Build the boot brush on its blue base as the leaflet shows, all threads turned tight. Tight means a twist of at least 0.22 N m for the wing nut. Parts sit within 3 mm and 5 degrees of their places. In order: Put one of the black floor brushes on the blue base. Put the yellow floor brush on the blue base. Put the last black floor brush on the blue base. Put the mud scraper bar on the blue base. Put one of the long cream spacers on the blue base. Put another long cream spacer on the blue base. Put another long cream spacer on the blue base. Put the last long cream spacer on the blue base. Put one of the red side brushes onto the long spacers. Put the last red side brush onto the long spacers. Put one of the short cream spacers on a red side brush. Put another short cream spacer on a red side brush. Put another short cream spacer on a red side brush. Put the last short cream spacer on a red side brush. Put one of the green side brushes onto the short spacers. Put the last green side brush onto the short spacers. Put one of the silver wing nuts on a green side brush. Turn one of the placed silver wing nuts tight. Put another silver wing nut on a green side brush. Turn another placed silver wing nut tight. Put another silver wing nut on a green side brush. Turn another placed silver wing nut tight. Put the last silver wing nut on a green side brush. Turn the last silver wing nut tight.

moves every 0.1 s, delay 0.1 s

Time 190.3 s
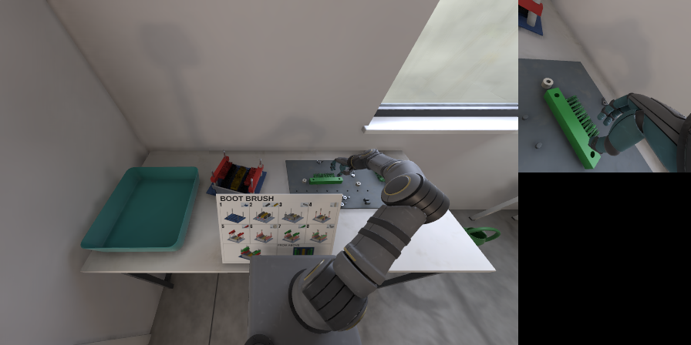C549 R603665390499600500476500597029t513518604i521560605m505560605e585582302 E500550

R566515491500516500500
R563515492500515499500
R553516493500512499500
R540516495500510499500
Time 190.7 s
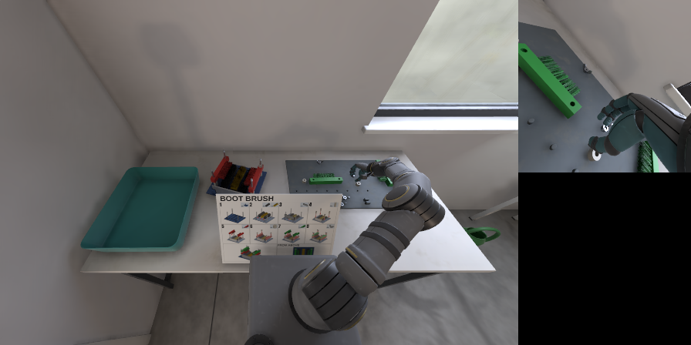C549 R626671387499600500495500600029t513518604i521560605m505560605e590593302 E500550

R523511497
hold
R501501500
hold
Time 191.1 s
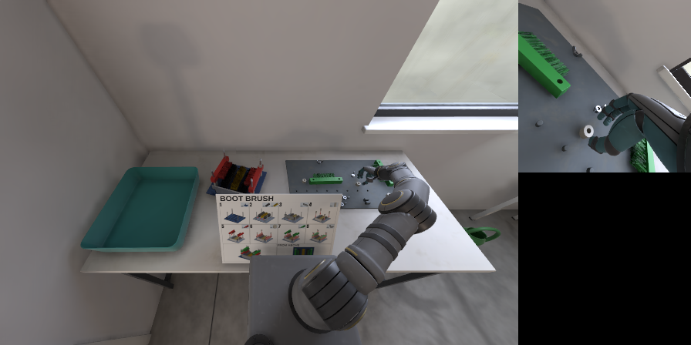C549 R632674386499600500500500600029t513518604i521560605m505560605e591597303 E500550

hold
hold
hold
hold
R499500500
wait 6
R498509501
R497517501
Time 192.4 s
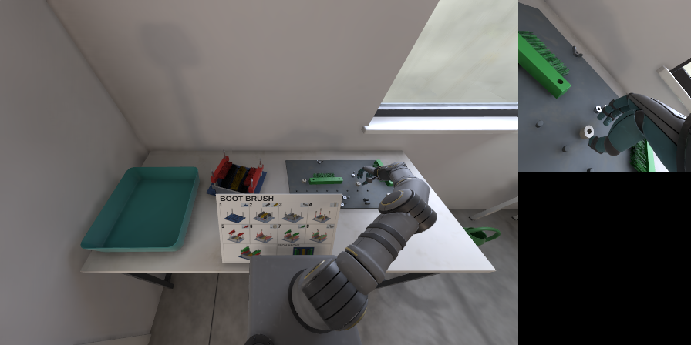C549 R632674386500600500500500600029t513518604i521560605m505560605e591597303 E500550

R497521501
R498518500
R499511500
hold
